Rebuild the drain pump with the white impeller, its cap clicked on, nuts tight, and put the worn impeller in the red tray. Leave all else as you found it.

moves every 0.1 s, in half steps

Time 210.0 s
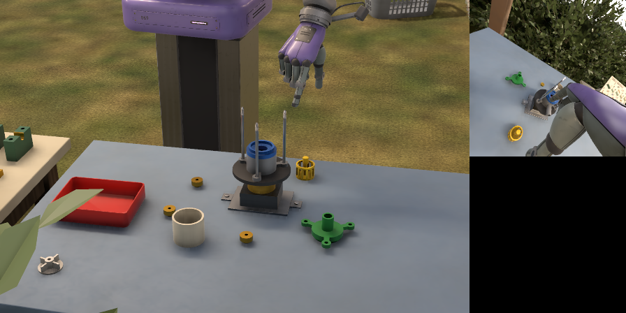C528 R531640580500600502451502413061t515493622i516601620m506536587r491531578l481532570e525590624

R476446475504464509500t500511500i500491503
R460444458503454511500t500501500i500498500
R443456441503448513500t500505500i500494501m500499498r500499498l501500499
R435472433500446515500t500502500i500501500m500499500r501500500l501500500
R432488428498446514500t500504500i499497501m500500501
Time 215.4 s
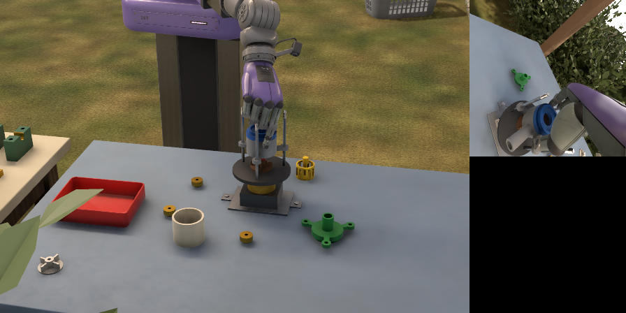C528 R507650555480598495525500403028t515513622i516581623m507532571r492528565l483531557e497600607

R498446501
R498444501
R499444502
R499446502
R500446500
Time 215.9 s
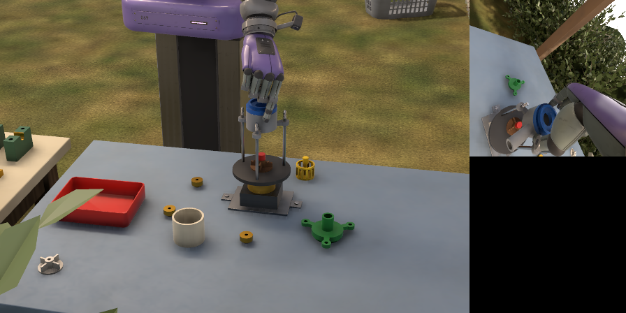C528 R507637555480598495525500403028t515513622i516580623m507532570r492528565l483531556e497588607

R498446499
R504446501
R514448504500498500500
R538454506500494500500
R571464507500492500500
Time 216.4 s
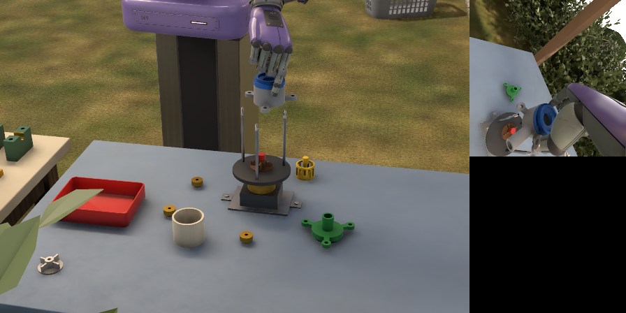C528 R513624555480598494527500404028t515513622i516580623m507532570r492528565l483531556e500578607

R595482509500492500500
R607502510500490500500
R607526510500490500500
R601544509500490500500
R591562508501490498500
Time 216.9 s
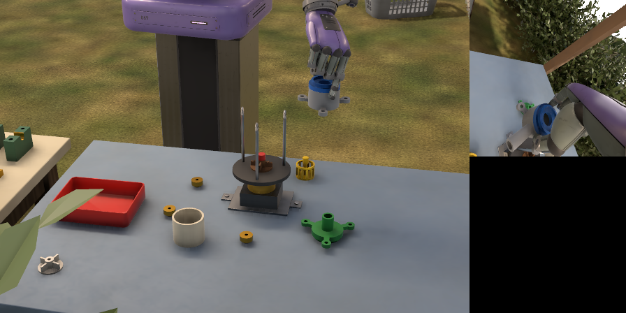C528 R540630557479598493535500406028t515513622i516581623m507532570r492528565l483531556e520580606

R580578509501488498500
R564590509499490498500
R552598506499490498500
R540604505501490498500
R530608504501488498500
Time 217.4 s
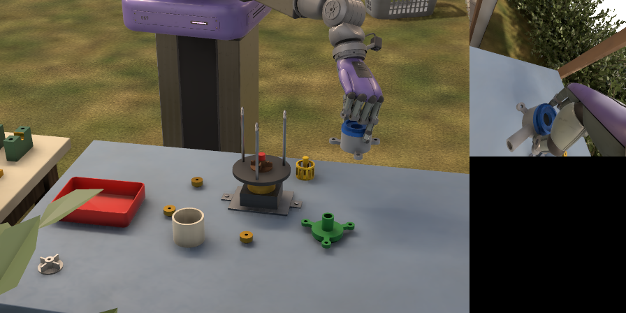C528 R555654558481598491543500410028t515513622i516581623m507532570r492528565l483531556e533600606

R517606505501490498500
R512602503500490500500
R506586502500492500500t502522496m500501499r500501498
R501564502
R498540501
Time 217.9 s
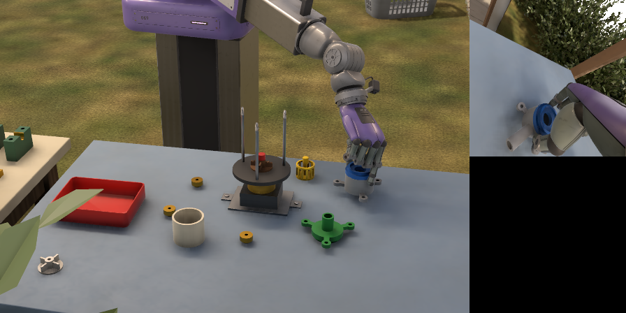C528 R557676559481598490549500413028t515513622i516580623m507532570r492529564l483531556e534620606

hold
R498502501
hold
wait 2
R498502499
R498506499
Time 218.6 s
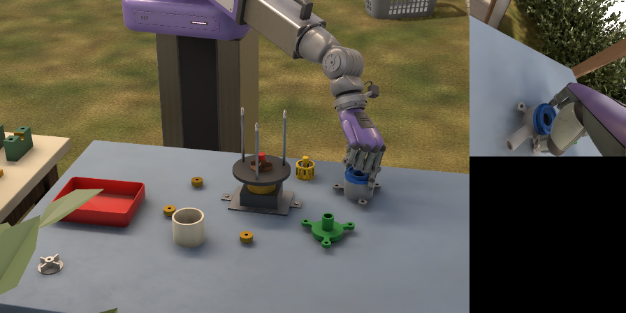C528 R557678559481598490549500413029t515513622i516580623m507533570r492529564l483531556e534622606

R500508500
R499506502502498501500
R499504502
Rt502517497i501483499r500500499
Rt500506499i500494500
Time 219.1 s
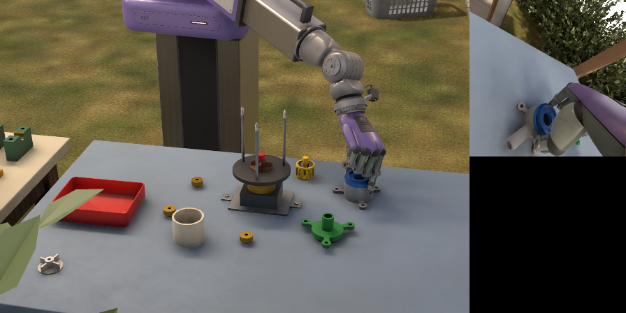C528 R557680559481598490550501413029t516513622i516580623m507533570r492529564l483531556e534624605

Rt500499500i500501500r499500500
Rr499500500
Rt500499500i501500500r500500499
Rt500499500i501500500r500500499
Rt499497500i500502500
Rt500492499i500507499m500500505r500500503l500500503
Rt499493500i499508499m499501510r500501506l500500505
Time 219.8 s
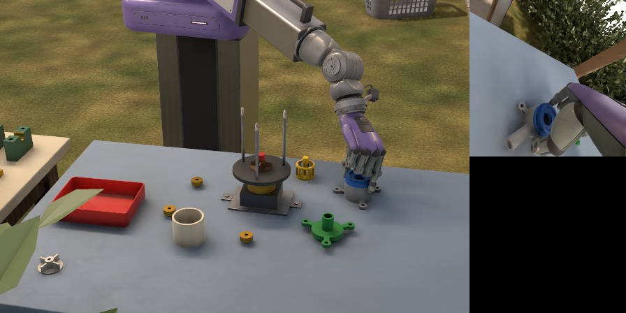C528 R557680559481598490550501413034t515509622i516584623m507533570r492529564l483531557e534624605

Rm499501511l500501510
Ri500502499m499502510l500501506
Rm500503508r499501503
Rr499501503l500500505
hold
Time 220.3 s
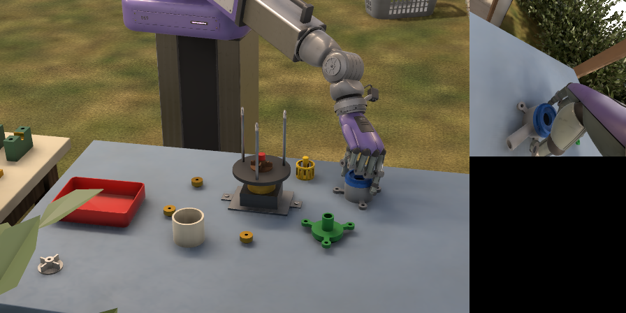C528 R557680559481598490550501413045t515503622i516591621m506536585r491530573l482531565e534624605

Rt500501500r500501503l501501504
Rr500501503
Rm500500501l501501502
Rl500501502
Rr500500501
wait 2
R498486501
R498468501
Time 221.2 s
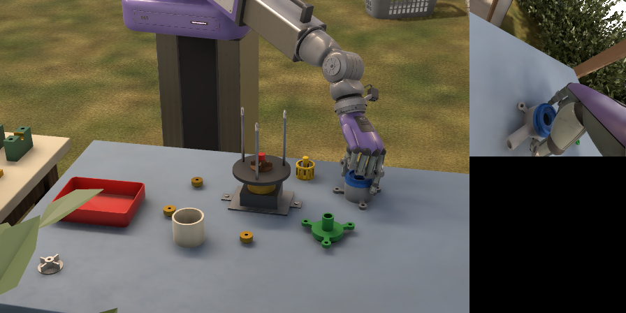C528 R557680559481598490550501413045t515504622i516591621m506536587r491532578l482532570e534623605

R498454499
R498450499
R498462501
hold
hold
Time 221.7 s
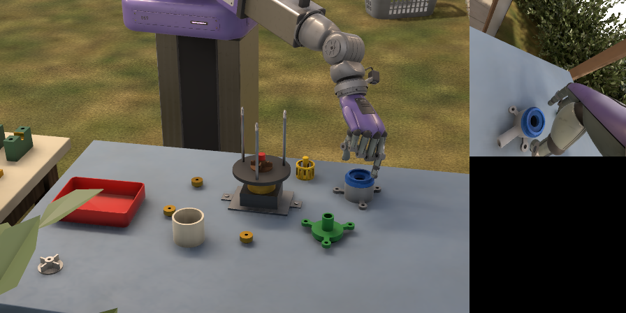C528 R557671559481598490550501413045t515504622i516591621m506536587r491532578l482532570e534615605

R500498500
hold
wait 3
Rt500498500i499503500
Rt500494500i499507499
Rt500489500i500510498
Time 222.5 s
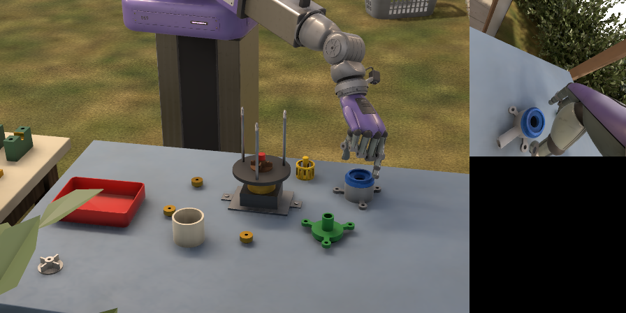C528 R557671559481598490550501413050t515500622i515595621m506536587r491532578l482532570e534615605

Rt500488500i500509498
Ri501506498
hold
hold
hold
R496476501500504500500t501502500i500498501
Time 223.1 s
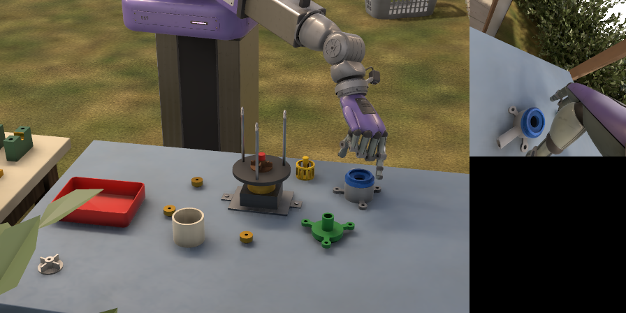C528 R557671559481598490550501413065t514490622i516603619m506536587r491532578l482532570e534615605

R490452499500506500500t501506500i500495502
R477430500500508500500t500509499i499492502
R463416498500508500500t500510499i499491502
R445414497500510500500t500509499i500491500
R431418496500510500500t500510494i500491495
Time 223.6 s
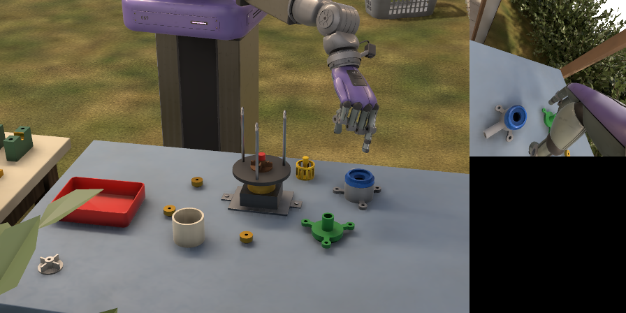C528 R550654558481598492544501410048t515502622i515592621m506536587r491532578l482532570e529601606

R421426495502512501500t500511488i500491490
R415432494502512501500t500509487i501490485
R410440494499512502500t501509490i501490489
R406446495499510502500t501509493i501490493
R402454494501510502500t501510496i501490498
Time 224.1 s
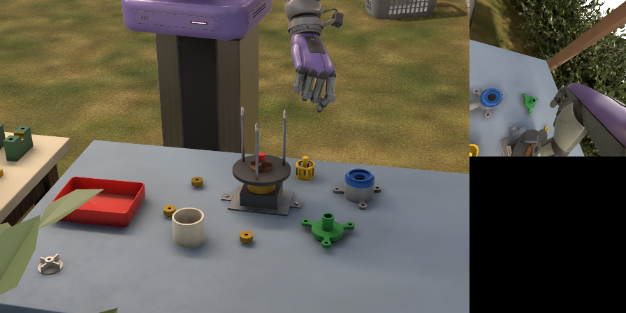C528 R528637557480598494535502406024t516517607i516576606m506536587r491532578l482532570e512587606

R400460494502512501500t501509498i501496499
R408474494500510500500t500503499i501495498m500500499r500499499l501500500
R421486495499508502500t500499500i500499500m500501500r500499500
R445506496499506502500t500501499i500497500
R469528498t501503500
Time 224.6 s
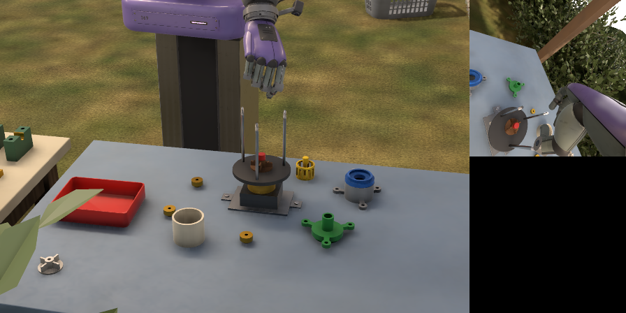C528 R507632555480598497527502404015t517523605i517570605m506537587r492531578l482532570e497583606

R485554500500502500500t500502499i500499500
R495574503t501505498i501494498m500499498r500500497l500500499
R499584502t500500499i500499500m500499500r500500499l500500501
R499586502t500502500i500498500l500500501
R499570502t500499501i500502501m500500501
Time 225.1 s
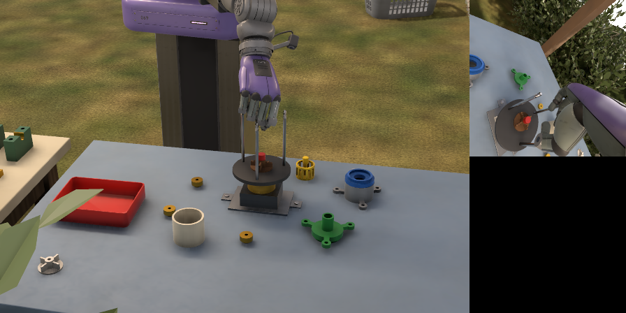C528 R506651555479598497526502404009t517527603i518567605m506536586r492531578l482532570e496598606

R498548501t500500501
R499524502
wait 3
R498498501
hold
hold
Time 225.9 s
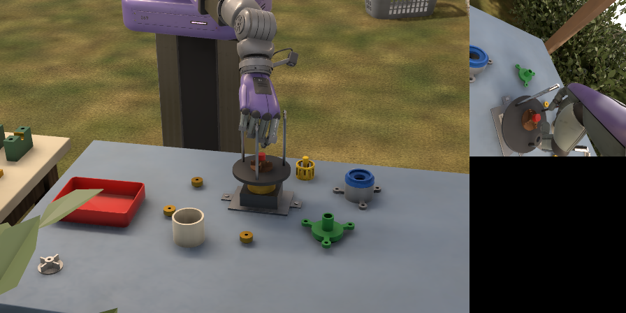C528 R506657555479598497526502404009t517527604i518568605m507536587r492531578l482532570e496604606

hold
R499514502
R499530502
R498536501
R498532501
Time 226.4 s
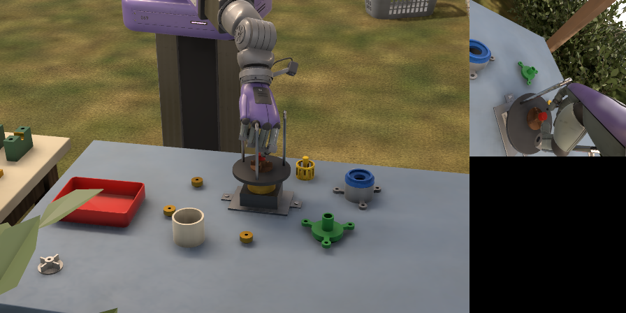C528 R506663555479598497526502404009t517527604i518568605m507536587r492531578l482532570e496608606

R498526501
R499518502
R499508502
hold
R498500501
Rt500502500i500499500
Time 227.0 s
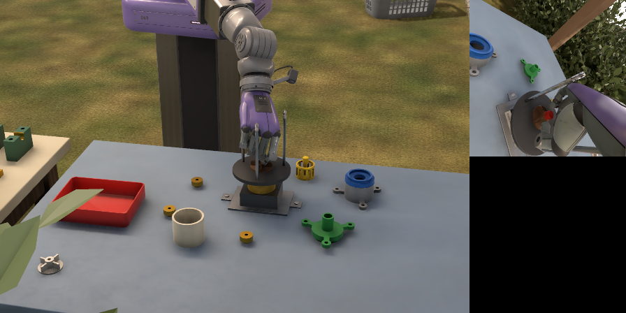C528 R506667555479598497526503404009t517527604i518568605m507536587r492531578l482532570e496611605

Rt500505500i500495500
hold
Ri500495500
Rt500502500i501495499
Ri501495499
Rt500502500i500500499
Rt500503499
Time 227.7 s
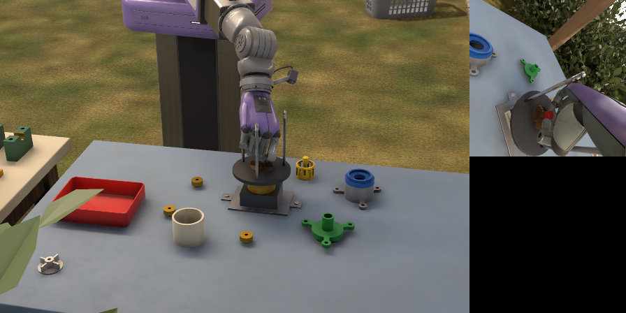C528 R506667555479598497526503404000t517534604i518562605m507536587r492531578l482532570e496611605

Rt500504500
hold
Rt501503498i501495498m500500499l501501500
Rt502512492i503485492m500499496r500499496l501500497
Rt503520485i505479484m500498496l502499496
Rt503522484i505478483m500498496r500499496l502499496
Rt503523483m500498496r500499496l502500496
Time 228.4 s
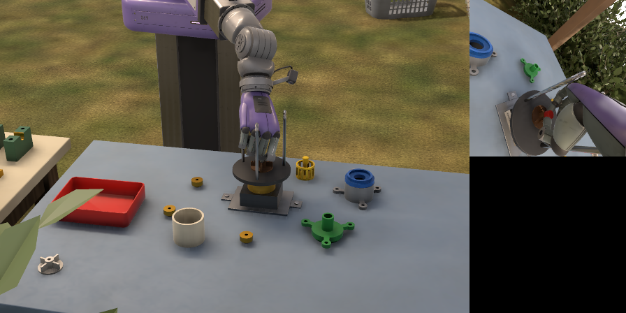C528 R506667555479598497526503404000t517537604i519560603m507534583r492530575l483531566e496611605

Rm500498496r500499496l501499496
Rm500499496r500499496l501499496
Rm500499496r500499496l501499496
Rm500499496r500499496l501500497
Rm500499496r500499496l501500497
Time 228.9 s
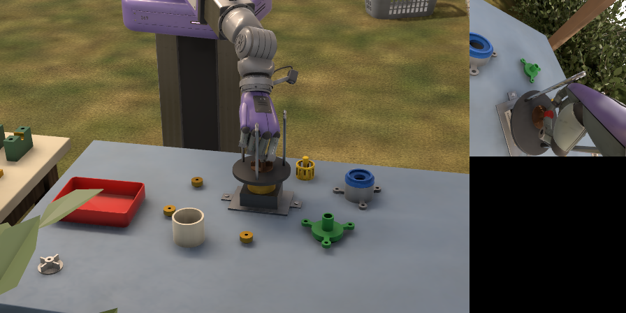C528 R506667555479598498526503404000t517537604i519560604m507532577r492529569l484530560e496611605

Rm500499496r500499496
R499494502
Rm500500497r500500497l500501499
R499492502
R499490502
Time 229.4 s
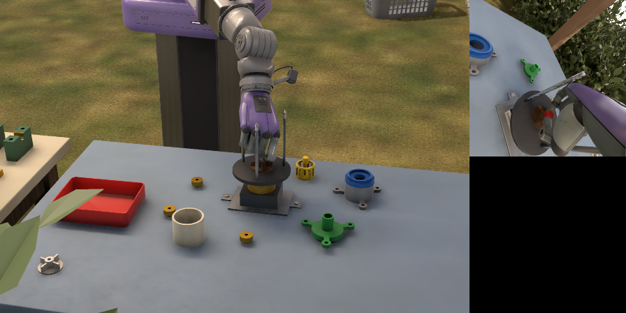C528 R506667555479598497526503404000t517537604i519560604m507532572r492528566l483531557e496611605

R499488502t504523482m500501498r500501497
R499486502
R499486502
R499488502
hold
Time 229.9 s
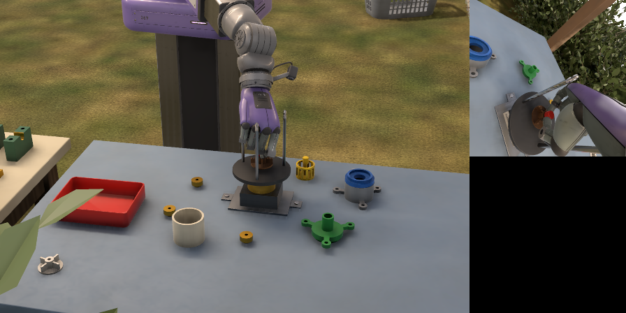C528 R506665555479598497526502404000t517537605i519559604m507533570r492529564l483531557e496610605

R499494502
R499494502
R498492501
R498492501
R498492501
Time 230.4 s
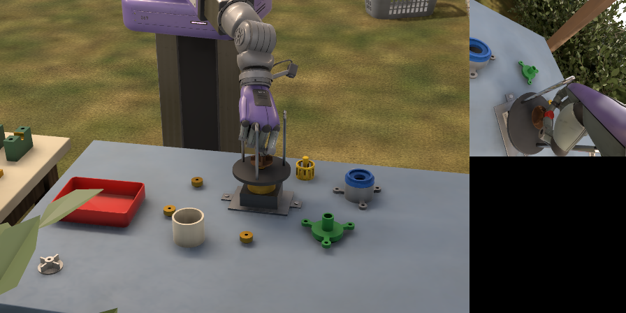C528 R506663555479598497526502404000t517537604i519560604m507533570r492529564l483531557e496609605

R499494502
R499494502t504523481i505479484
hold
hold
hold
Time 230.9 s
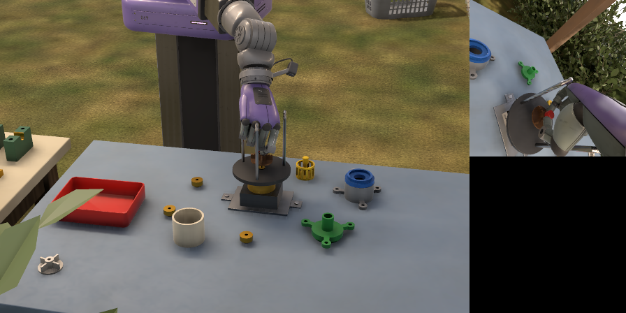C528 R506663555479598497526502404000t518538604i519560604m507533570r492529564l483531557e496608606

hold
hold
hold
hold
R498494501
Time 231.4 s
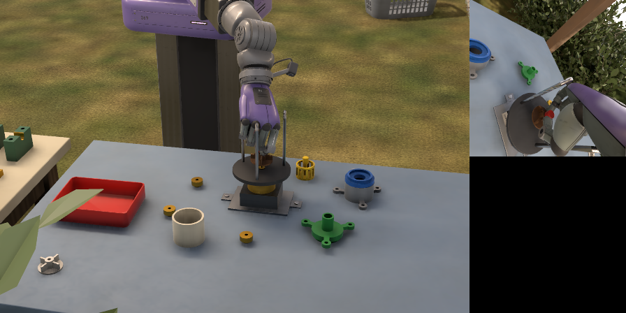C528 R506663555479598497526502404000t518538604i519560604m507533570r492529564l483531557e496608606

R499488502t503519485i504482487
R499484502t502515489i503485490l501500500
R499480502t502511493i503487492
R498462501t501507497i502488493
R498442499t501505499i501489493
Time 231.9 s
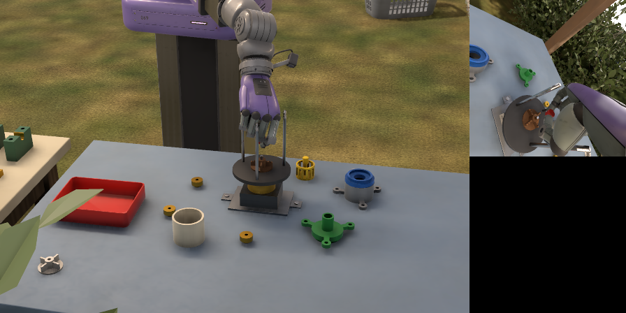C528 R506658555479598497526502404000t518539601i519561606m507533570r492529564l483531556e496604606

R498416499t501505499i502490493l500500501
R498400501t501505499i502491494
R498398501i502492495
R496412501i501493496
R483436502
